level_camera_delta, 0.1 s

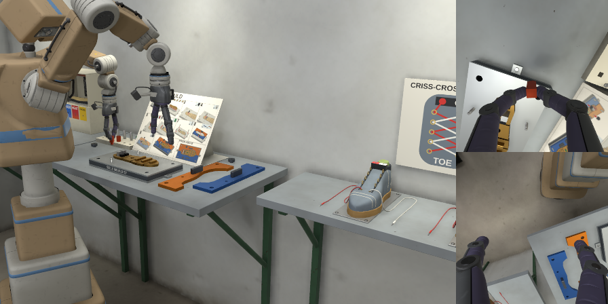R -196 338 1362, 0 100 0, -47 0 88, 126, tips 0 -74 146, 0 74 147. L -499 495 1965, 0 100 0, 26 0 96, 9, tips 0 13 145, 0 -13 146. Base. Camera 593, 0 28 96, 100 0 0

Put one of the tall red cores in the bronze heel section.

R500500500 L516499461500518499491t500484493i500523489 B500500500
